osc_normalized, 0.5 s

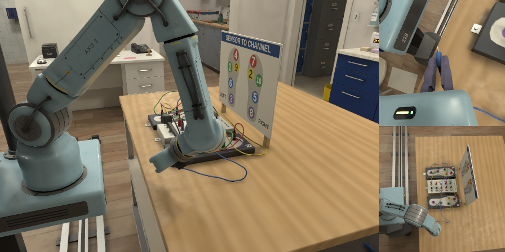R 346 -70 68, -41 63 -66, 83 55 0, 11. Base. Camera 204 -741 480, 29 87 -41, 95 -32 0

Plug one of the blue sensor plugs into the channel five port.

[0.174, 0.267, 0.577, -0.448, -0.344, 0.184, 1.00, 0.000, 0.000, 0.000]
